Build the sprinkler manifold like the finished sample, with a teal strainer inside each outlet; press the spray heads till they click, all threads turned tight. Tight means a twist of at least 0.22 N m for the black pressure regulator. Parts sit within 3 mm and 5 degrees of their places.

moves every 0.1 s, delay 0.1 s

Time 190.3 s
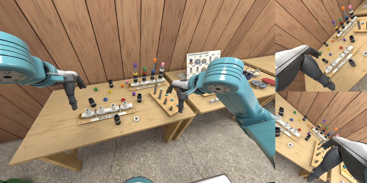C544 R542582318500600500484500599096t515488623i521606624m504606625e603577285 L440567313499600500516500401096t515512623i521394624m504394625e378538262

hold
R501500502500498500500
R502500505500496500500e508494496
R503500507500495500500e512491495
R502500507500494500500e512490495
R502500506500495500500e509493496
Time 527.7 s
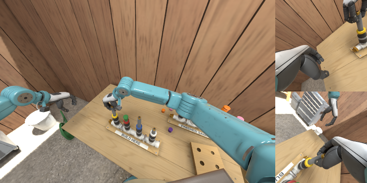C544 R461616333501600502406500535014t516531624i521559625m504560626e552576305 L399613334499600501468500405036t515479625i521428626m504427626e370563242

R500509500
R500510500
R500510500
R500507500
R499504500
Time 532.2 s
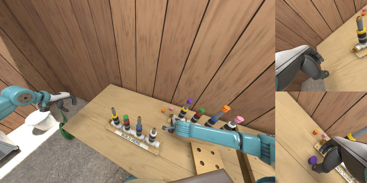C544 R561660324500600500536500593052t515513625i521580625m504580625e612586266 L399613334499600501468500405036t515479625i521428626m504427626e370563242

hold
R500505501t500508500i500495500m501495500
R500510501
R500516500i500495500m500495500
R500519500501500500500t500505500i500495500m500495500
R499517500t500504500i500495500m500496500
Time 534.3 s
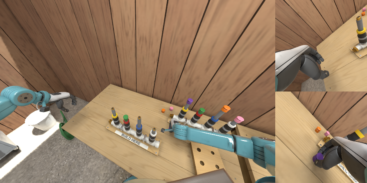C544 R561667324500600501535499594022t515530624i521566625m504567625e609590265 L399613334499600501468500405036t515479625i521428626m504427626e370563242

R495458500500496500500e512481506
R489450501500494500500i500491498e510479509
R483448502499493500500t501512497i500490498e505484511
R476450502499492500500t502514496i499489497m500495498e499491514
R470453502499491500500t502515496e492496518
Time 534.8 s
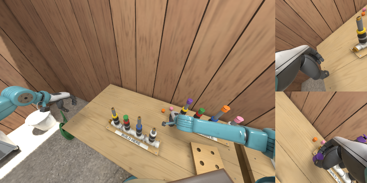C544 R555644325500600500526500596022t515529624i521566626m504566625e614582269 L399613334499600501468500405036t515479625i521428626m504427626e370563242

R464457504500491500500e484501522
R459461504500490500500
R455467503500490500500
R451471504500490500500
R449475504500490500500
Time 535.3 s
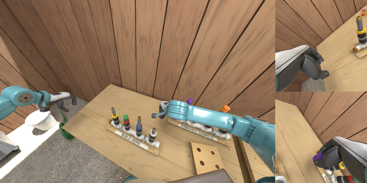C544 R534623327500600501509499600021t516529624i521566625m504566624e604583281 L399613334499600501468500405036t515479625i521428626m504427626e370563242

R448478504500489500500e457502529
R447482504499489500500e456499527
R446484505500489500500e454498523
R445485504500490501500e453497520
R446485504500491501500e453494517
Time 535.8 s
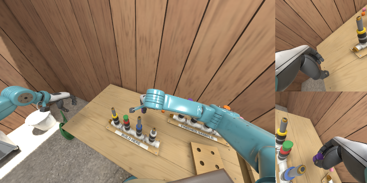C544 R505612329501600500489500599021t516529624i521566625m504566624e581584295 L399613334499600501468500405036t515479625i521428626m504427626e370563242

R446486505500491500500e453492514
R445486505500491500500e453489511
R445486504500492501500e453488508
R446487504500492501500e454486505
R451491504501494501500
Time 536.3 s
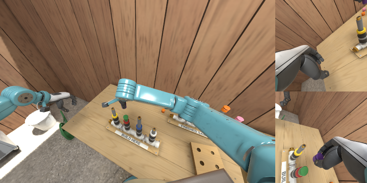C544 R476605332501600499473501596021t516529624i521566625m504566624e555579303 L399613334499600501468500405036t515479625i521428626m504427626e370563242

R458495503501495501500
R474503502
R489509501
R497508501
hold
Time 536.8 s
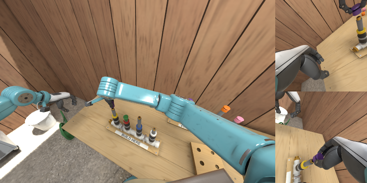C544 R461605334500600500468500595021t516529624i521566625m504566624e540576303 L399613334499600501468500405036t515479625i521428626m504427626e370563242

hold
hold
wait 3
R501502499
R501504498
R501506498500499501500
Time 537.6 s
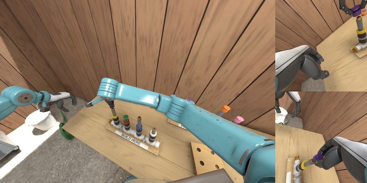C544 R461606333500600500468500595021t516529624i521566625m504566624e540576302 L399613334499600501468500405036t515479625i521428626m504427626e370563242

R501507498
R501505499t501514496i500489497m501496499
R500503500
R500504501
R500505500
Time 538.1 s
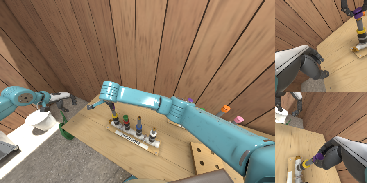C544 R461609333499600500467500594021t515529624i521566625m504566625e541578302 L399613334499600501468500405036t515479625i521428626m504427626e370563242

R501505500
R500505500
hold
R500501500
hold
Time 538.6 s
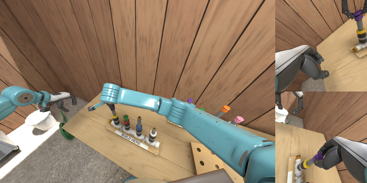C544 R461611333499600500467500594021t515529624i521566625m504566625e541579301 L399613334499600501468500405036t515479625i521428626m504427626e370563242

hold
R500500500500501500500t500507498i500494498m500498499
R500500500500503500500t501500500i500499500m500499500
R500500500500503500500t500499500i500501500m500501500
R500499500500502500500t500499500i500502500m500502500
R500499500500502500500t500499500i500502500m500503500
R500500500500503500500t500498500i500503500m500503500
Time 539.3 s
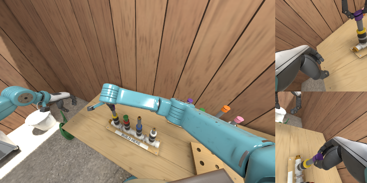C544 R461611333499600500470500595025t515527625i521567626m504567625e541579301 L399613334499600501468500405036t515479625i521428626m504427626e370563242

R500500499500503500500t500492500i500508500m500508500
R500499499500502500500t500492500
R500495500
R499491500t500497500
R499488500500500499500
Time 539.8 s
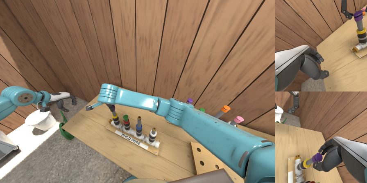C544 R461610333499600500474500597041t515519625i521575626m504575625e540579301 L399613334499600501468500405036t515479625i521428626m504427626e370563242

R498488501500500498500
R499493501
hold
R500500500
R500500500
Rt500504500i500497500m500498500
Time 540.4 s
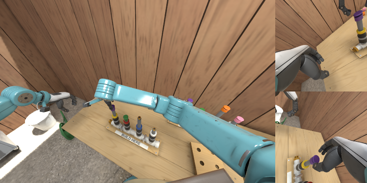C544 R461606333500600500474500597043t515518625i521576626m504576625e538577302 L399613334499600501468500405036t515479625i521428626m504427626e370563242

Rt500506500i500494500m500496500
R500501500m500496500
Rt500505500i500494500m500496500
R500502500t500504500i500494500m500496500
Rt500504500i500494500m500496500
Rt500504500i500494500m500496501
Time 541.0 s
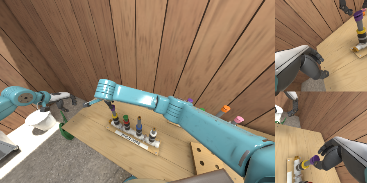C544 R461606333500600500474500597028t515525625i521567626m504570625e538577301 L399613334499600501468500405036t515479625i521428626m504427626e370563242

R500501500t500505500i500494500m500496501
Rt500505500i500494500m500495500
R500502500t500505500i500494500m500494500
Rt499505500m500494500
Rt499505500m500494500
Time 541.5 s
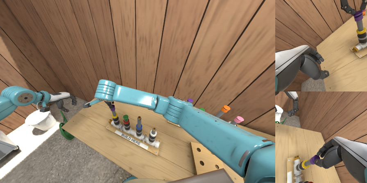C544 R461607333500600500474500597013t516532625i521558626m504563626e538577301 L399613334499600501468500405036t515479625i521428626m504427626e370563242

R500501500t500501499i500498499m500499499
R500502500t501509497i499494498m500497498
R500503500t500502500i499500500m500497500
R500505500t500506498i499496498m500497499e501499501
R500507500t502515494i499491496m500495498
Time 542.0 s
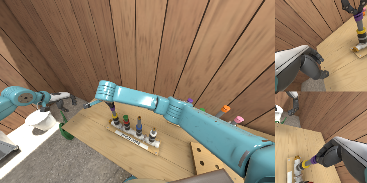C544 R461608333500600500474500597000t516540623i521553625m504557625e538578301 L399613334499600501468500405036t515479625i521428626m504427626e370563242

R501511501t501513495i500492497
R502513501t502513495i500491497m500496499
R502515501t502514494i500491496
R502517500t501513495i499492496
Rt501510496i499494497m500501500
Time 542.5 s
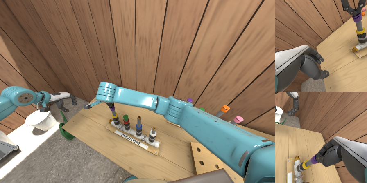C544 R460608333499600501474499596000t516543622i521551624m504552623e538578302 L399613334499600501468500405036t515479625i521428626m504427626e370563243

R502518501t501508497i500494498
Rt501507498i500495499
Ri500494498
Rt501508497
Ri500495498
R503517501t501507498
R503510501
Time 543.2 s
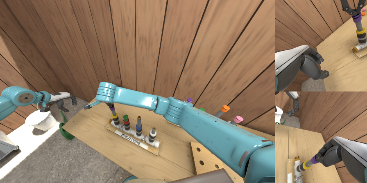C544 R460608334499600501474498596000t516543622i521551624m504552623e538578302 L399613334499600501468501405036t515479625i521428626m504427626e370563243

R503502501t501509497i499494498
R502493501
R501485500t501507497i499495498
R500487499t500494502i500503501m500503502
R500495499
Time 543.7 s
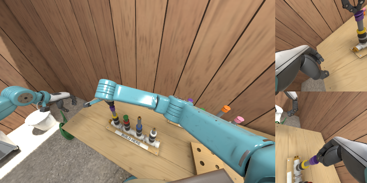C544 R461605333500600500474500597000t515544622i521553625m504553623e538576302 L399613334499600501468500405036t515479625i521428626m504427626e370563242

hold
hold
hold
hold
hold
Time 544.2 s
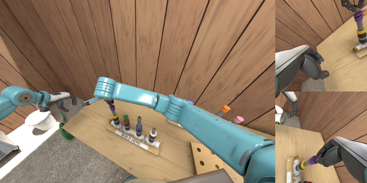C544 R461604333500600500474500597002t515538624i521555625m504555625e538576302 L399613334499600501468500405036t515479625i521428626m504427626e370563242

R502495501500501500500t500496500i500504500m500504500
R506492503500502500500t500490500i500510500m500510500
R518497507500504500500t500486500i500515500m500514500
R530506511500505500500t500483500i500517500m500517500
R540515515500507500500t500484500i500516500m500516500e533509503
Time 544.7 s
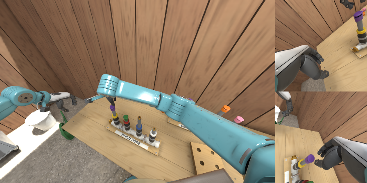C544 R466602335500600500478500598025t515527624i521567625m504567625e540575303 L399613334499600501468500405036t515479625i521428626m504427626e370563242

R544520517500510500500t500489500e536510501
R546523517500512500500
R546523516499512500500
R546523516499513499500
R545523517500514499500
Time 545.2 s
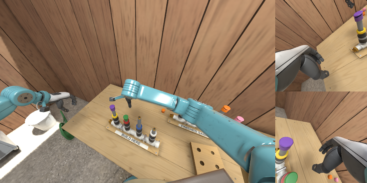C544 R490613343500600500497500600051t515514624i521580625m504580625e559581302 L399613334499600501468500405036t515479625i521428626m504427626e370563242

R545524517500515500500e529507492
R546523517500515500500e528505492
R546523517500515500500e525505491
R546523516500516499500e522505491
R545523516501516499500
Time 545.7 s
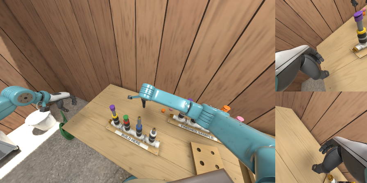C544 R515626352500600499525501597052t515513624i521580625m504581625e574585297 L399613334499600501468500405036t515479625i521428626m504427626e370563242

R545523517501516500500
R545523517500515500500
R546522517500515500500
R546523517500515500500
R545523516500515499500e509499496
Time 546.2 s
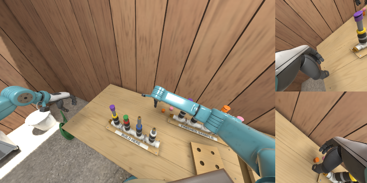C544 R539638361500600499552501586052t515513624i521580625m504581625e582588292 L399613334499600501468500405036t515479625i521428626m504427626e370563242

R545523516501514499500e507498498
R545522517501513500500
R546523517500511500500
R545523517500510500500
R541523515501509500500
